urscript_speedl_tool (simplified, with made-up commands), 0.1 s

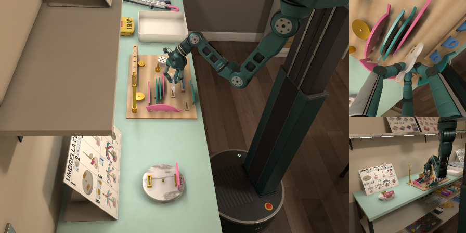R 74 1076 1271, -6 99 -9, 99 7 15, 2, tips 0 -13 153, 6 4 151, -6 4 151. Base. Camera 1183, 5 72 69, 100 -7 0

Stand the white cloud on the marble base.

speedl(in_tool([-0.055, -0.104, -0.055, 0.09, 0.98, -1.33]), a=5)
rq_move(255)
set_thumb([0.000, 0.000, 0.000])
set_index([0.000, 0.000, 0.000])
set_middle([0.000, 0.000, 0.000])
set_base([0.000, 0.000, 0.00])
